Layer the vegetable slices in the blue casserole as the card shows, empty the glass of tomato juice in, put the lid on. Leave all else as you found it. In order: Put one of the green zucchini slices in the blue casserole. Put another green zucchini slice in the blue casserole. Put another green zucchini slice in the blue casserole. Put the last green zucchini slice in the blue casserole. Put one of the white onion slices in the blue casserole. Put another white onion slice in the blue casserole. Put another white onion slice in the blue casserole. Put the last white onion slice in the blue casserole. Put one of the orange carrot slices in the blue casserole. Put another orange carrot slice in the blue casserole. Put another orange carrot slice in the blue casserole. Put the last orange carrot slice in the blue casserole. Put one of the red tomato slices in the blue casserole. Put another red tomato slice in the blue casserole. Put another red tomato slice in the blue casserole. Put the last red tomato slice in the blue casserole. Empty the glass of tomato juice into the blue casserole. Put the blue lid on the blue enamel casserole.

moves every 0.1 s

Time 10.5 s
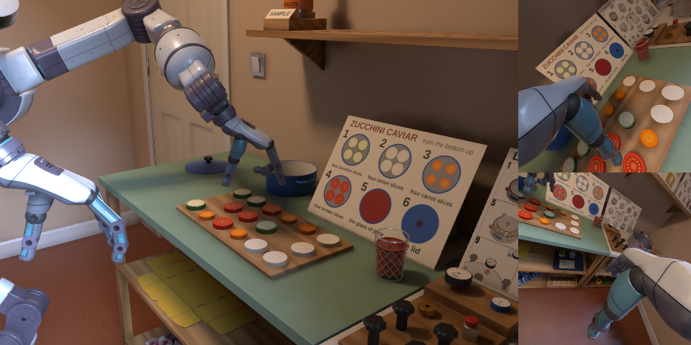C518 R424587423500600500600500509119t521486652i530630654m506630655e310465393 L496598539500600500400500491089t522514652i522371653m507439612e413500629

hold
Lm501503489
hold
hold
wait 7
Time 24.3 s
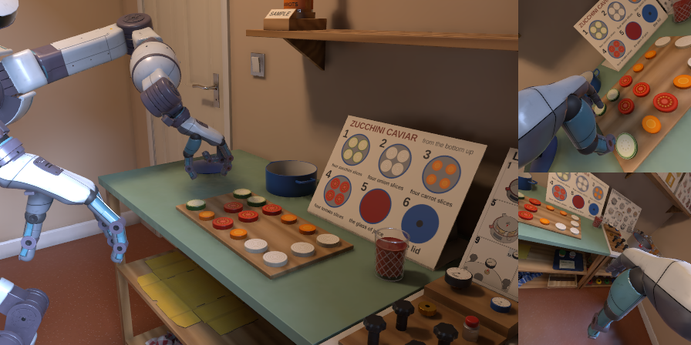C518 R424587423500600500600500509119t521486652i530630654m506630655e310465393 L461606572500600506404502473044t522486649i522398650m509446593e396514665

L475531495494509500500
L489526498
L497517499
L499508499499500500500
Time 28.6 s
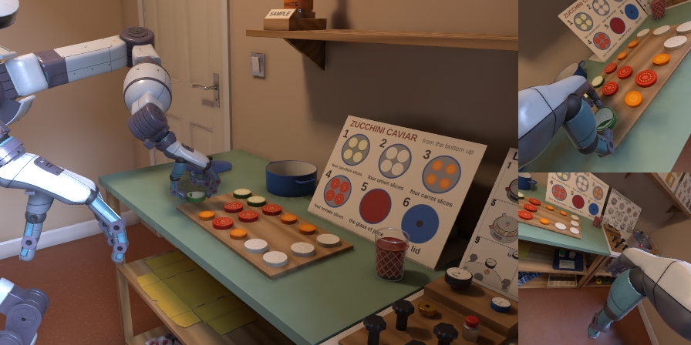C518 R424587423500600500600500509119t521486652i530630654m506630655e310465394 L453621571502600500402502482032t523478639i523406642m509446583e396524669

L509476501498504500500e489487508
L520470502495509500500i500501499e482485514
L531466504493513501500
L539468506492515501500
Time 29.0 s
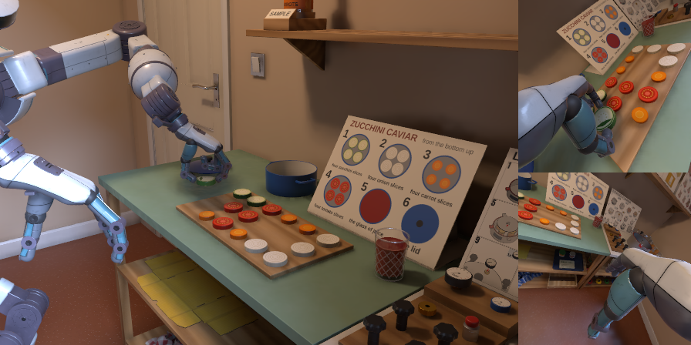C518 R424587423500600500600500509119t521486652i530630654m506630655e310465394 L463609571500600493400500496033t523478639i523405641m509445584e389519674

L542475507491516500500e486499512
L546483506490516500500e493500506
L549490507490516500500
L549496510491516500500
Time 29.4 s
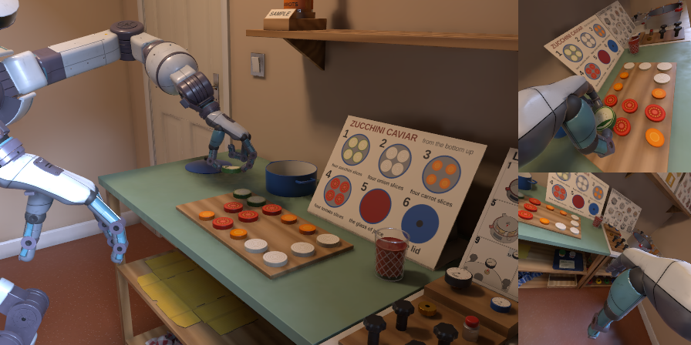C518 R424587422500600500600500509119t521486652i530630654m506630655e310465394 L482602573496598481402499520033t523478639i523405641m509445584e387518676

L548499515491515499500
L543500521490514499500
L538501526491514500500
L535501532491514500500
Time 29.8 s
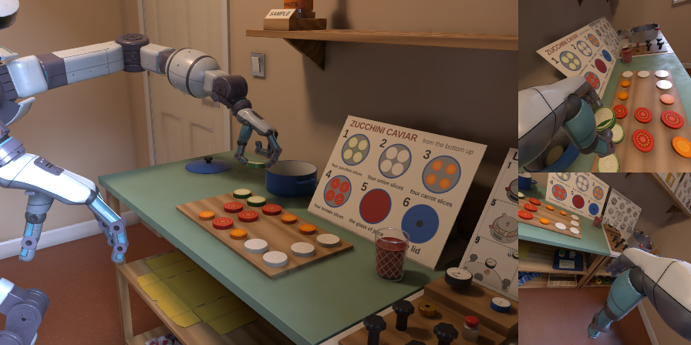C518 R424587423500600500600500509119t521486652i530630654m506630655e310465394 L499602582490595471409502540033t523478639i523405641m509445584e390529676

L533502536491514500500
L532503540491515500500e510540493
L532503541492516500500
L530505539492515500500
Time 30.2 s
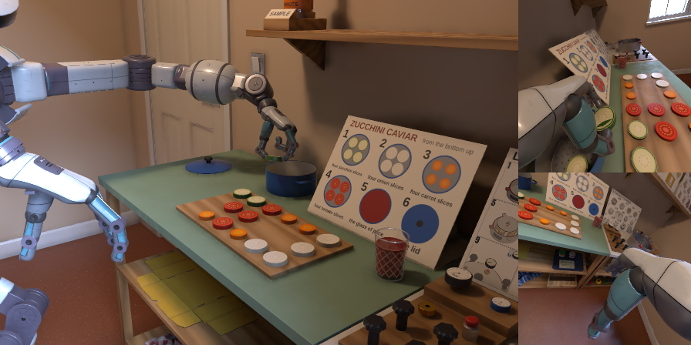C518 R424586423500600500600500509119t521486652i530630654m506630655e310465393 L512602598482591463420508559033t523478639i523405641m509445584e395545672

L526509535492514500500
L521512529494512500500
L514516518496508500500
L507516509498505501500
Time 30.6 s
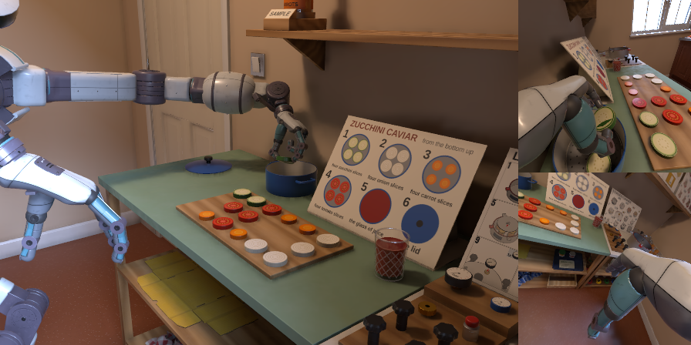C518 R425587423500600500600500509119t521486652i530630654m506630655e310465393 L520607608476587458429514569033t523478639i523405641m509445584e405556660

L503511503
hold
hold
L500500500
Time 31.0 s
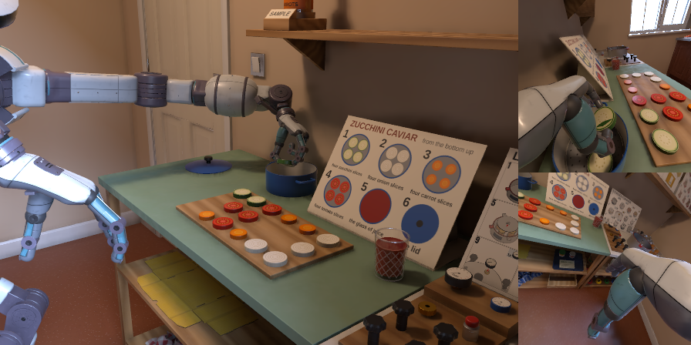C518 R424587423500600500600500509119t521486652i530630654m506630655e310465393 L520609608475587458430514570033t523478639i523405641m509445584e407558657

hold
hold
L499512500e498503501
L498524500e498508500
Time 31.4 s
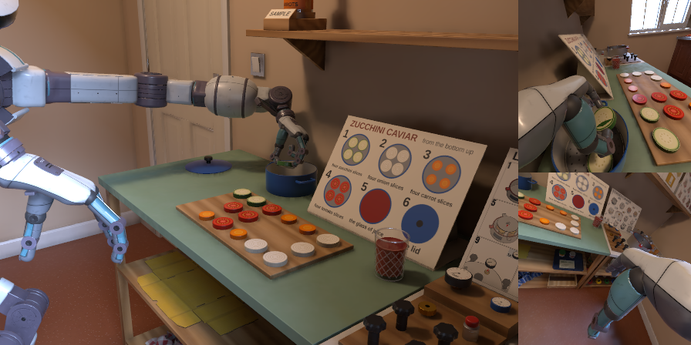C518 R424587422500600500600500509119t521486652i530630654m506630655e310465393 L520612608475587458430514570033t523478639i523405641m509445584e407558657

L498534501
L499535501
L498529499500500499500
L497519498
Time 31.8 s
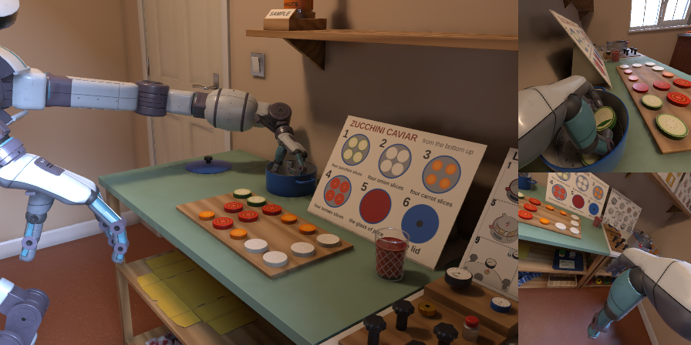C518 R425587423500600500600500509119t521486652i530630654m506630655e310465394 L519625608475587458430514570033t523478639i523405641m509445584e407565655

L498508499
hold
L500500500
hold
hold
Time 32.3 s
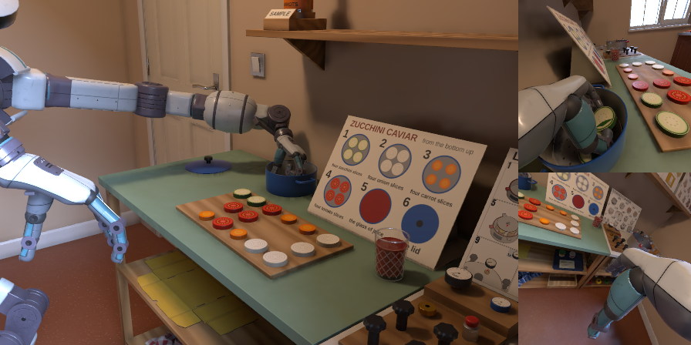C518 R424587423500600500600500509119t521486652i530630654m506630655e310465394 L519626608476588458430514570033t523478639i523405641m509445584e406566656

L500499500t500499503i500501503m500500503
L500498500t499504508i499497507m500500506
L500497500t499506509i499495508m500500508
L500496500t499507507i499495506m500500506
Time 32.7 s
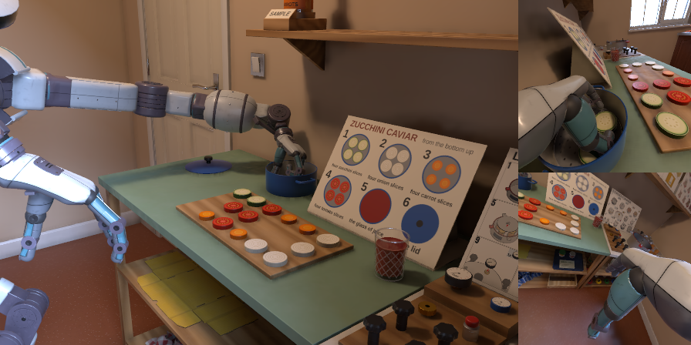C518 R424587423500600500600500509119t521486652i530630654m506630655e310465394 L519625608476588458430514570037t523481646i522401648m509446590e406566656

L500495500t498505504
L500492501t497504501
L501488501t498500499e500491502
L502483501t500500499
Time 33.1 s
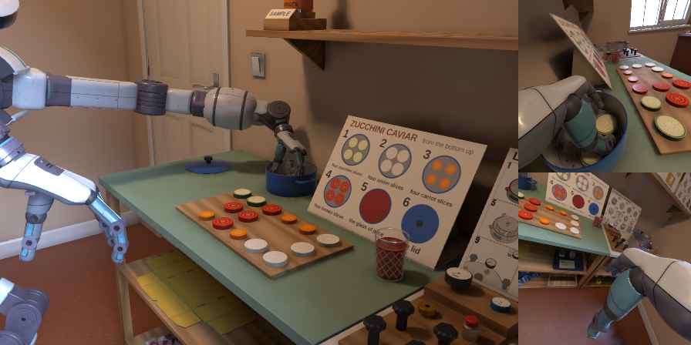C518 R424587423500600500600500509119t521486652i530630654m506630655e310465394 L519622608476588458430514570043t520486649i522398651m509446593e406564657

L501478500t501500500
L499474499501499500500
L496468495503495500500
L492464489506491499500e482470529
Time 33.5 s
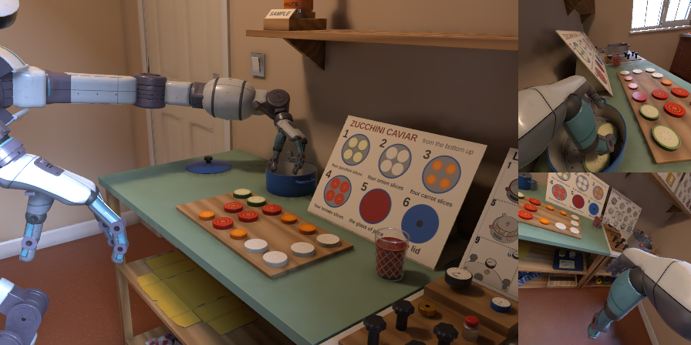C518 R425587422500600500600500509119t521486652i530630654m506630655e310465394 L519611608477588459428513568043t521486649i522398651m509446593e404558661

Re499502498 L487472483508488498500e476466532
L484483479509486498500
L482493476510485498500
L482496474510486498500
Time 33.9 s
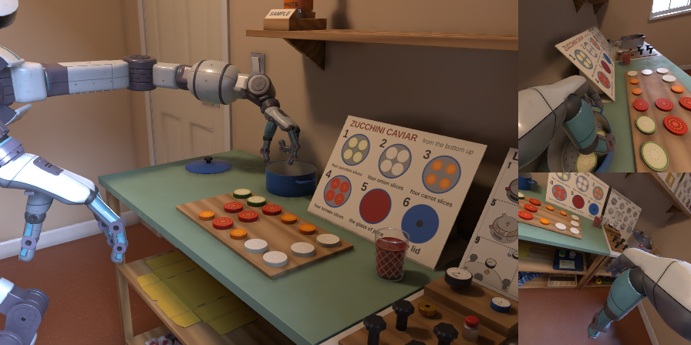C518 R424587423500600500600500509119t521486652i530630654m506630655e310465393 L513603600486594468416506554043t521486649i522398651m509446593e395544673

L481498474509486498500
L482499474509486498500e494458502
L482501474510486498500
L482504474510486499500
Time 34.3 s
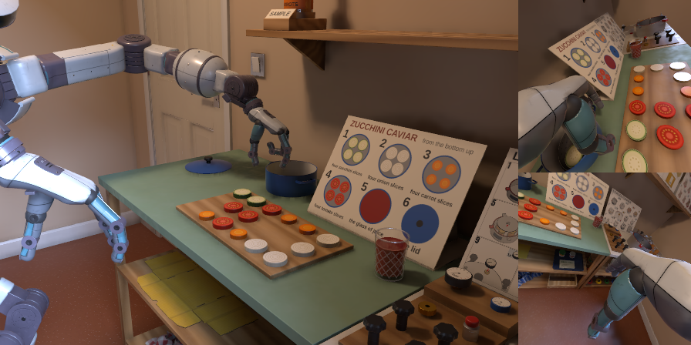C518 R424586423500600500600500509119t521486652i530630654m506630655e310465393 L506603590494598480407502536043t521486649i522398651m509446593e392527674

L483509476510485499500
L485512478510485499500e512472479
L487518480510486498500e515480477
L489523482510487498500
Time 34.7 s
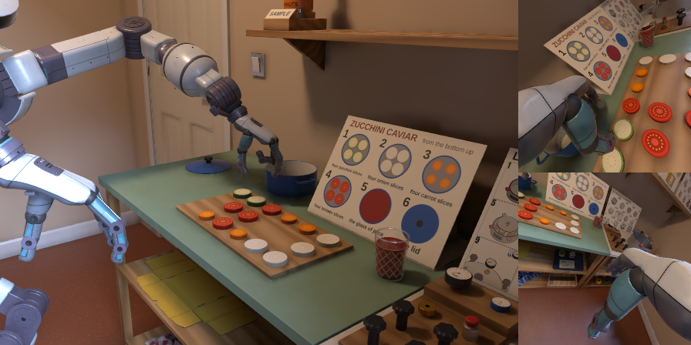C518 R424587423500600500600500509119t521486652i530630654m506630655e310465393 L499609581499600493401501516043t521486649i522398651m509446593e396515666

L493523487507491499500
L497521494504495500500
L499514499
L500507500
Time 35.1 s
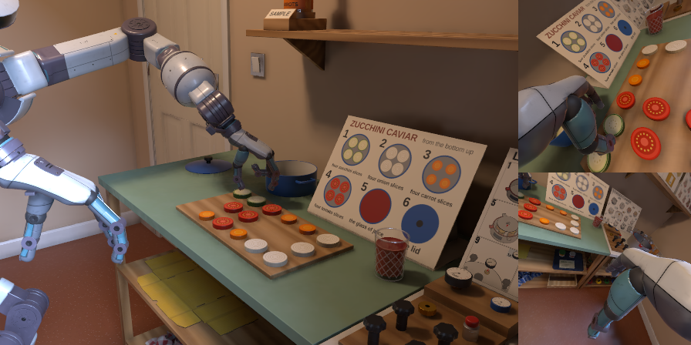C518 R425587422500600500600500509119t521486652i530630654m506630655e310465393 L497617578501600500400501507043t521486649i522398651m509446593e400517662

hold
hold
hold
hold
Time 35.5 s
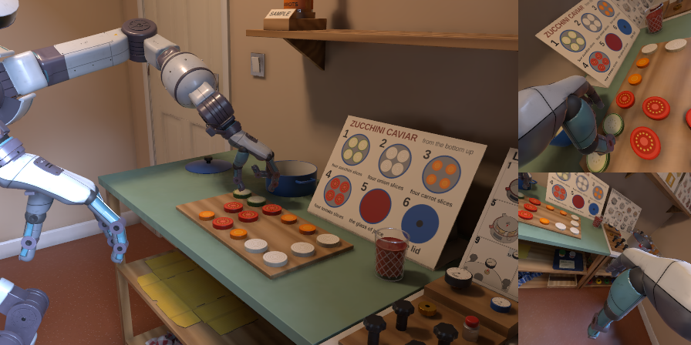C518 R424587422500600500600500509119t521486652i530630654m506630655e310465393 L497617578501600500400501507043t521486649i522398651m509446593e400518661

L500508498
L500516497e506507495
L500519497e506507495
L501516499
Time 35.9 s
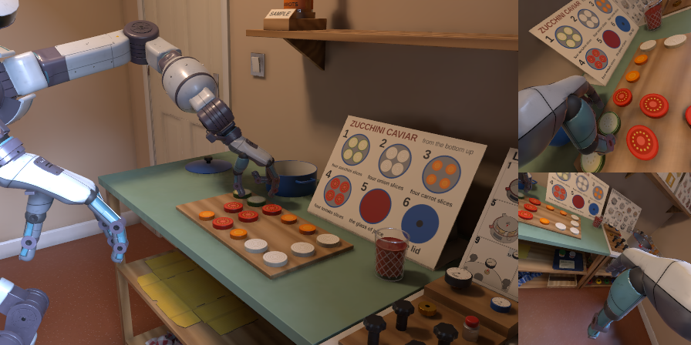C518 R424587423500600500600500509119t521486652i530630654m506630655e310465393 L497622577501600500400501507043t521486649i522398651m509446593e402520660

L500512500
L500507501
L500504500
L500504500500499500500
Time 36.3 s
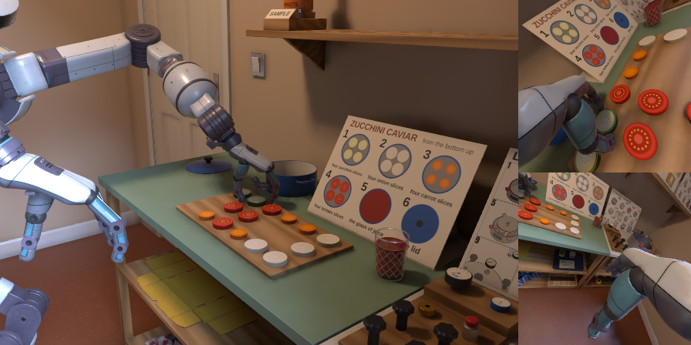C518 R424587423500600500600500509119t521486652i530630654m506630655e310465393 L497626577501600500400501507043t521486649i522398651m509446593e403522660

Lt499500501
hold
Lt499500500
hold
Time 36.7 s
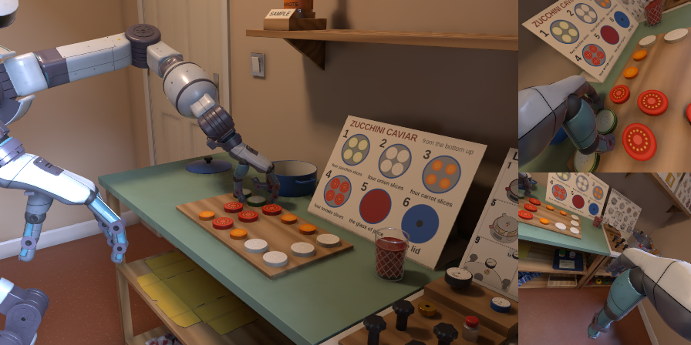C518 R424587422500600500600500509119t521486652i530630654m506630655e310465393 L497626577500600500400500507043t520485649i522398651m509446593e403522660

L500503501t501499498i500502497
L500506501500500499500t502495491i501505492
L500510501i501504492
Lt501495499i500503500m500500499
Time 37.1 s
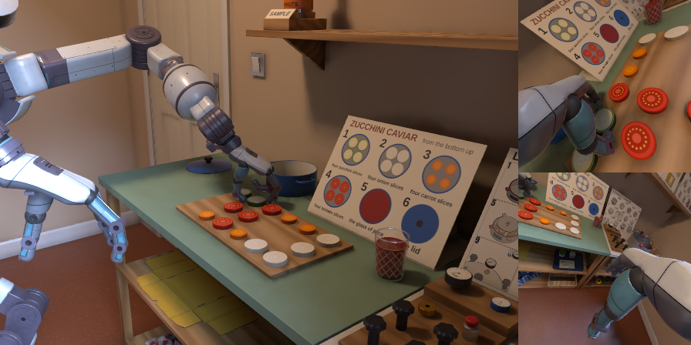C518 R424587423500600500600500509119t521486652i530630654m506630655e310465393 L497628577501600500400501507036t522481641i523403643m509446593e403523660

L501504501500500499500t501492498i501507499m500500496
Lt500499499i500500498m500500501
Lt501498498i500500499m500500501
Lt501495499i500503500m500500499
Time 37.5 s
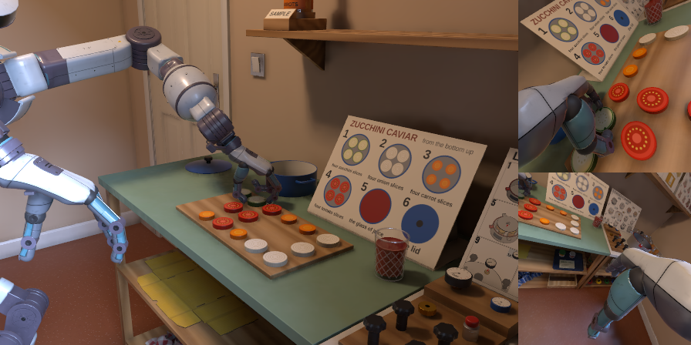C518 R424587423500600500600500509119t521486652i530630654m506630655e310465393 L497628577501600500400501507034t522479641i523404643m509446592e403524660

Lt502492498i501507499m500500496
Lt501494499
Li501505499m500500496
Lt500498499i500503499m500500496
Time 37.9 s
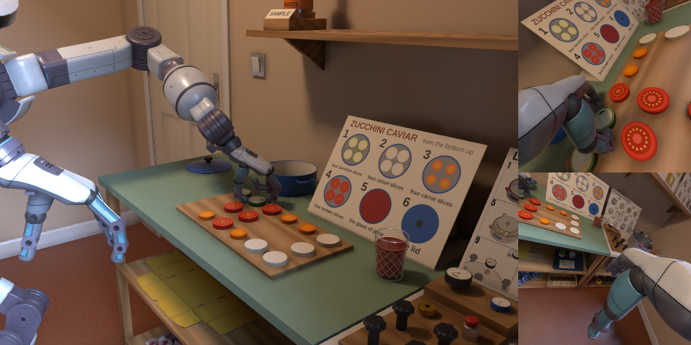C518 R424587423500600500600500509119t521486652i530630654m506630655e310465393 L497628577502600500400502506031t523477640i523406643m509446587e403524660

Li500502499m500500496
Lt500498499m500500496
Lm500500496
Li500502499m500499497
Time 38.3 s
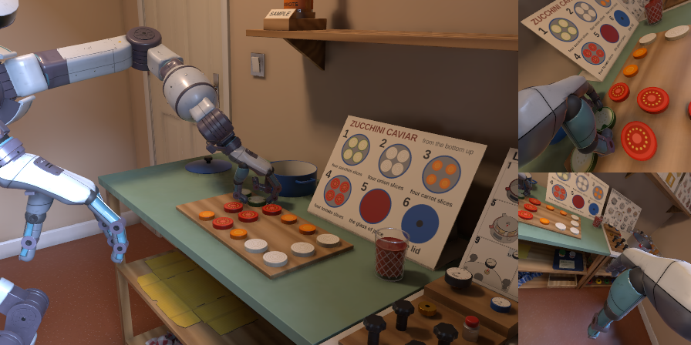C518 R424587423500600500600500509119t521486652i530630654m506630655e310465393 L497629577502600500400502506032t523478639i523406642m509445582e403524660

L500499500t500498499m500499499
L500496500m500500501
L500491500
L500488500m500500502e498489499
